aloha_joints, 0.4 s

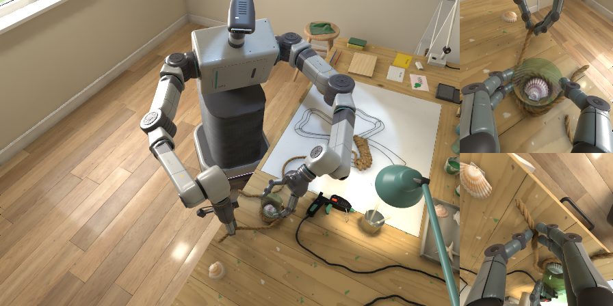R joints 110 26 -65 45 -105 91 18, 855 -217 46, 17 14 -98, -99 4 -16, 6, tips 0 -15 147, 12 7 148, -12 9 148. L joints 113 17 -92 51 -51 57 -149, 819 -64 62, 12 -72 -68, -99 -17 0, 71, tips 0 45 146, 12 -43 147, -12 -43 147. Torso joints 53. Camera 1262 -301 945, -62 14 -77, 26 96 -4
[1.973, 0.298, -1.597, 0.883, -0.891, 1.003, -2.608, 0.56, 0.000, 0.045, 0.146, 0.012, -0.043, 0.147, -0.012, -0.043, 0.147, 1.923, 0.452, -1.131, 0.778, -1.828, 1.587, 0.313, 0.04, 0.000, -0.015, 0.147, 0.012, 0.007, 0.148, -0.012, 0.009, 0.148, 0.053]

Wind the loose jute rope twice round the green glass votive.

[1.973, 0.299, -1.597, 0.883, -0.891, 1.003, -2.607, 0.40, 0.000, 0.026, 0.143, 0.012, -0.026, 0.145, -0.012, -0.026, 0.145, 1.923, 0.452, -1.131, 0.778, -1.828, 1.587, 0.313, 0.00, 0.000, -0.007, 0.144, 0.012, 0.001, 0.145, -0.012, 0.003, 0.146, 0.053]
